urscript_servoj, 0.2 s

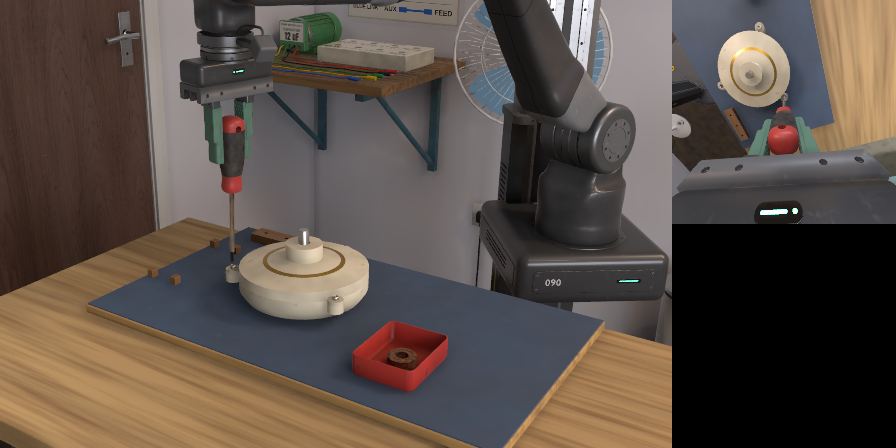R joints 57 49 38 0 93 85, 366 -586 222, -1 0 -100, 63 -78 -1, 31. Torso joints 430. Camera 1434 -517 529, -93 6 -36, 6 100 1
servoj([0.9872, 0.8618, 0.6570, -0.0084, 1.6253, 1.4750])
rq_move(182)
set_torso([0.430])

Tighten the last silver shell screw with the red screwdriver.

servoj([0.9896, 0.8577, 0.6640, -0.0056, 1.6229, 0.9830])
rq_move(205)
